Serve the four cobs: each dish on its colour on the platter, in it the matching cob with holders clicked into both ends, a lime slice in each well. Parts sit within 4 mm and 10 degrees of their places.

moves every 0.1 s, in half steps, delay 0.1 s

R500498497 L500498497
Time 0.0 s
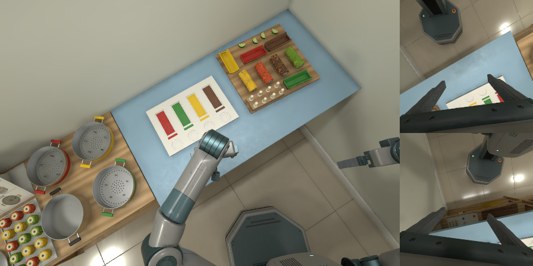C575 R622695274500600500401500483128e689651228 L498718281500600500401500483128e460667207

R500494497 L502494499
R500486497e498488504 L502484499e501488504
R502472499e498474504 L502470499e501474504
R502456499e498458504 L500456497e501458504
R502442499e495450504 L500442497e503450503
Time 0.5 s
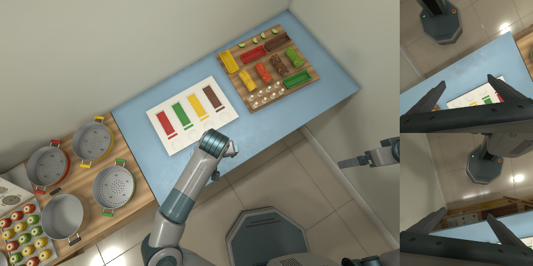C575 R621694274500600500401500483128e689649228 L498716282500600500401500483128e460665207

R500432497e494446502 L500432497e505444503
R500434497e494446502 L502434499e504446505
R500440497e495446504 L500440497e504446505
R500444497e498448504 L500444497e501448504
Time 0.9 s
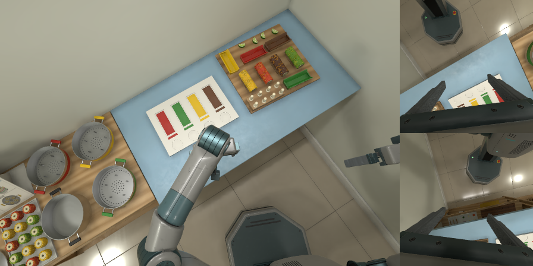C575 R621683274500600500401500483128e688640228 L498706281500600500401500483128e460656207

R500446497e498446504 L500444497e501448504
R500444497e498446504 L500444497e501448504
R502446499e498446504 L500446497e501448504
R502446499e498446504 L500446497e501448504
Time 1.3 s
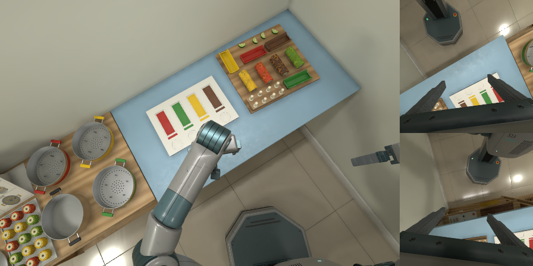C575 R621674274500600500401500483128e688631228 L498697281500600500401500483128e460647207

R502446499e498446504 L502446499e501446504
R502444496e498446504 L502442499e501446504
R502442496e498446504 L502442499e502446506
R502444496e498446504 L502444496e501446504
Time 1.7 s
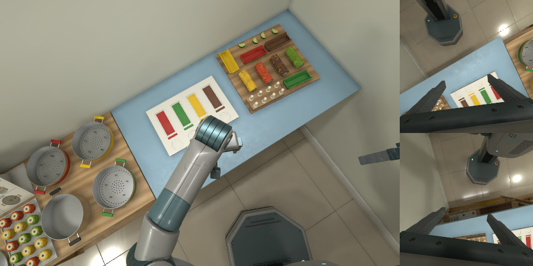C575 R621665275500600500401500483128e688622228 L498688282500600500401500483128e460638207

R500452497e500448506 L502452496e498448504
R500464497e501458504 L500464497e498458504
hold
hold
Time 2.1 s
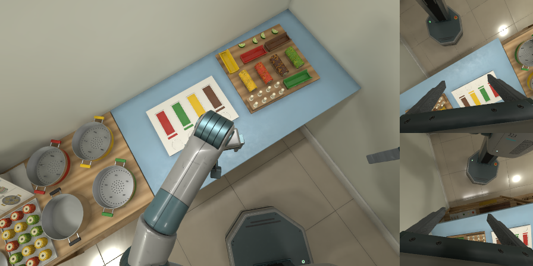C575 R621657274500600500401500483128e689613228 L498680281500600500401500483128e460629207

hold
hold
hold
hold
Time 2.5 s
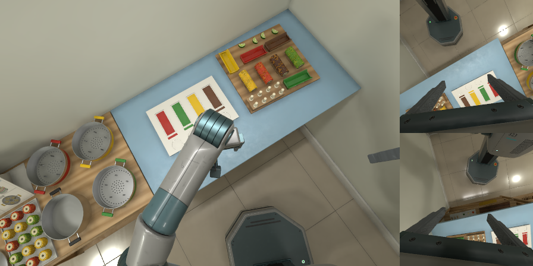C575 R622657274500600500401500483128e689612228 L498679282500600500401500483128e460628207

B501499503
B505497511
B511494522
R500500503 B517491533
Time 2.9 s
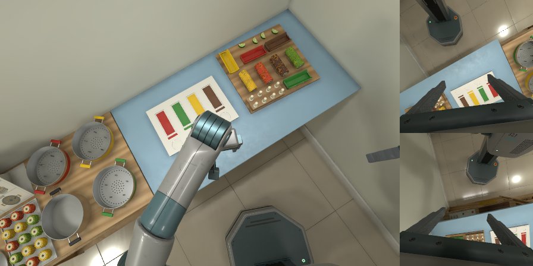C575 R619656276500600500402500481128e688612230 L495679280500600500402500481128e459628206

B522489544
B526486553
B530484561
B534483568
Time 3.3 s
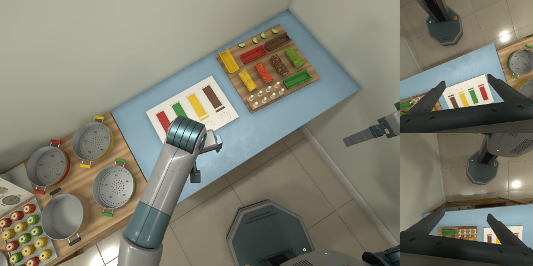C575 R604657291500600500405500467128e680612252 L481679278500600500405500467128e456628199

B536483574
B538482577
B539481579
B540480580
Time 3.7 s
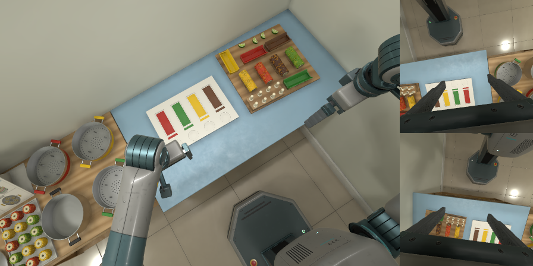C575 R577657308500600500415500447128e660612285 L459679268500600500415500447128e452628186

B539481579
B537482575
B534483570
B532484565
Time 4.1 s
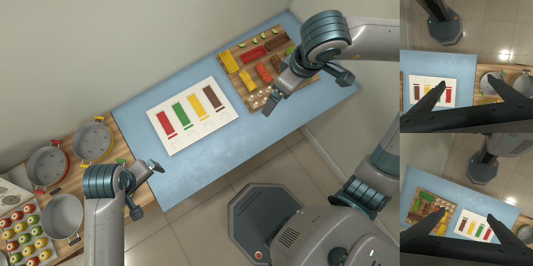C575 R545657319500600500429500429128e630612316 L439679253500600500429500429128e452628171

B528486557
B523488548
B518490538
B514492528
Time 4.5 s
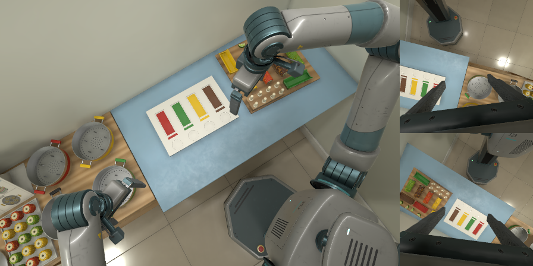C575 R521657322501600500442500419128e604612334 L428679239500600500442500419128e453628160

B508495517
hold
hold
R508508509500506500500 B500500500
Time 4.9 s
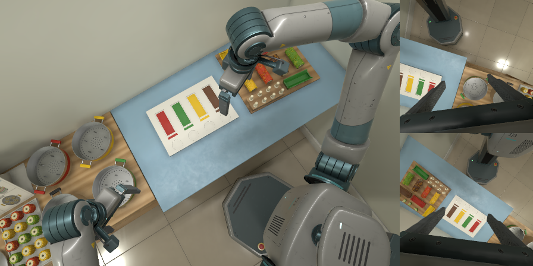C575 R515657322500600500445500416128e595612339 L425679236500600500445500416128e455627157

R511526525500516500500
R518554556500532500500
R529578581500546500500e534552558
R539596602500558500500e545568570
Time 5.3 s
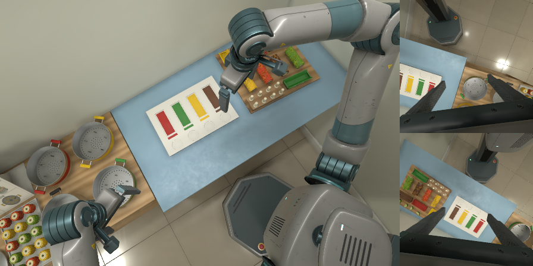C575 R516662327500600500436500423128e597614342 L425679235500600500445500416128e454628157

R545608612500564500500e546588582
R546614616500568500500e549590577
R546616619501568502500e550598576
R546616619503570500500e548598567
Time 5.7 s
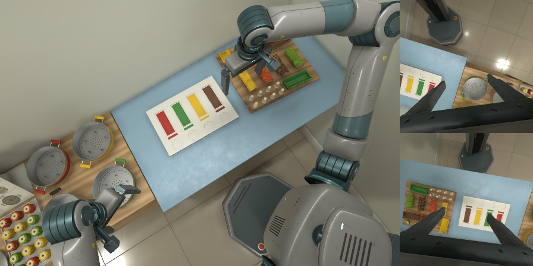C575 R524680346501600499413500451128e605627354 L426679236500600500445500416128e454628157

R545616618503570500460e547592557
R545616618502570499460e543598552
R545616618500568500460e541598547
R545616618500568500486e539592538
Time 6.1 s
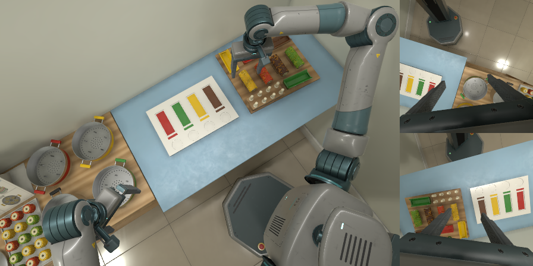C575 R531700366500600500401500490080e614642364 L426679236500600500445500416128e454627157

R544616621503570500500e535592533
R545614618503570500500e531588529
R545614618503570500500e527592527
R546612619503570500500
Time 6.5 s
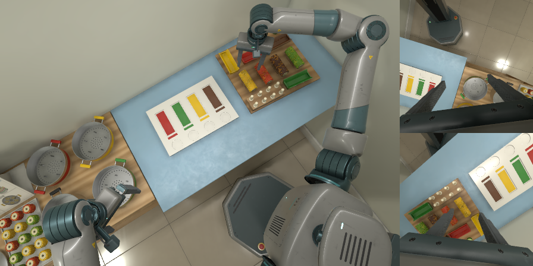C575 R538719386500600499404501529076e621658371 L426679236500600500445500416128e455628157

R546608625503570500500
R548600631503570500500e505564514
R549590635503570500500e495552512
R549576635503566500500e481538511
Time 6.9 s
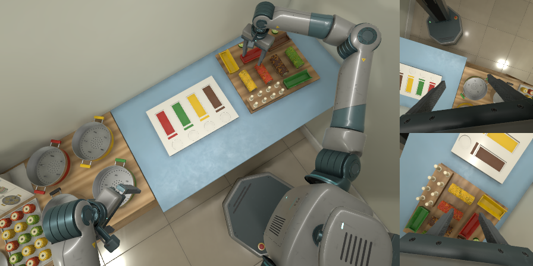C575 R546737407501600499424501565076e624671374 L426679236500600500445500416128e454627157

R547560629503562500500e471524509
R537540603503548500500e471516507
R526524573503534500500e473508505
R514510541503518500500
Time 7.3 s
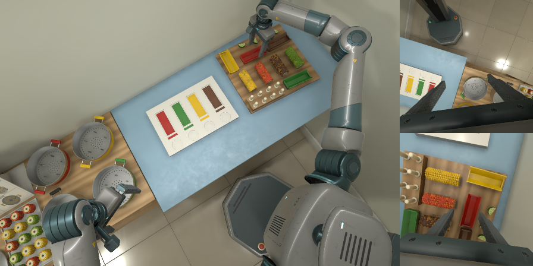C575 R553748427501600499450501586076e621676375 L426679236500600500445500416128e454628157

hold
hold
hold
hold
hold
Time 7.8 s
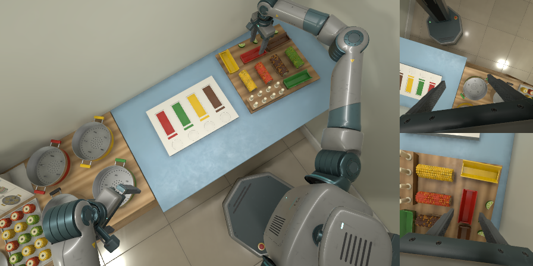C575 R554749431500600500455501589076e619677376 L426679236500600500445500416128e454628157

hold
R500494494
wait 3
R499512498501502502500
R496534498501504502500
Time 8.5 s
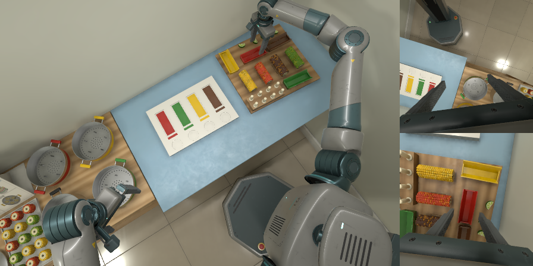C575 R554749431500600500454500589076e619677376 L426679236500600500445500416128e454628157

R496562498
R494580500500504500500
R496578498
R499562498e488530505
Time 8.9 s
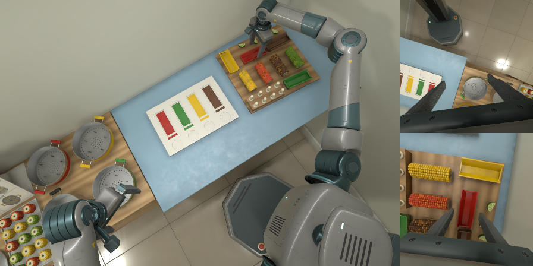C575 R554757431500600500456500590076e619680376 L426679236500600500445500416128e454628157

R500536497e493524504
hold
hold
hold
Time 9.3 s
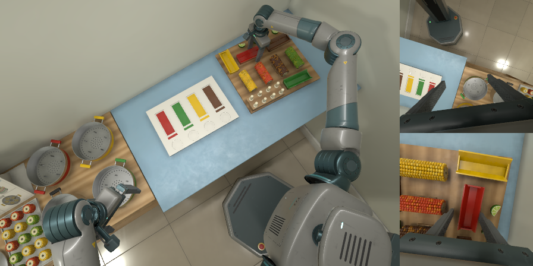C575 R553766431500600500457500590076e618684377 L426679236500600500445500416128e455628157

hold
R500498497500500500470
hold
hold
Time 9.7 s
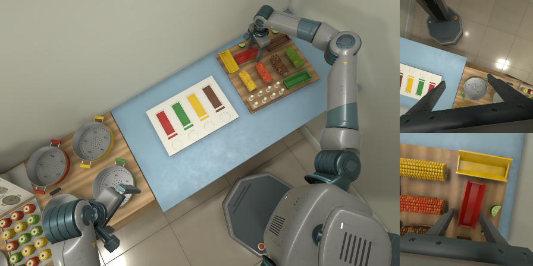C575 R553766431500600500457500590072e618684377 L426679236500600500445500416128e455628157

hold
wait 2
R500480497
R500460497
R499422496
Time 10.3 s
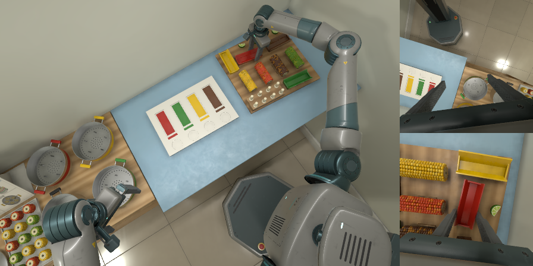C575 R553765431500600500457500590059e618684377 L426679236500600500445500416128e455628157

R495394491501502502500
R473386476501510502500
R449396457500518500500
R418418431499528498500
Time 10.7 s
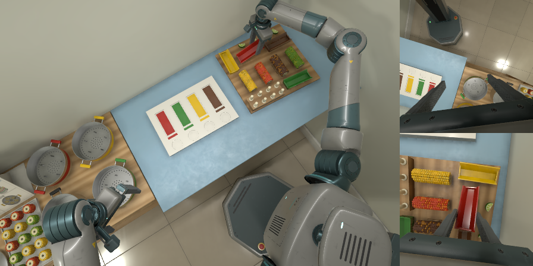C575 R551749429499600500460499592057e619680376 L426679236500600500445500416128e455628157

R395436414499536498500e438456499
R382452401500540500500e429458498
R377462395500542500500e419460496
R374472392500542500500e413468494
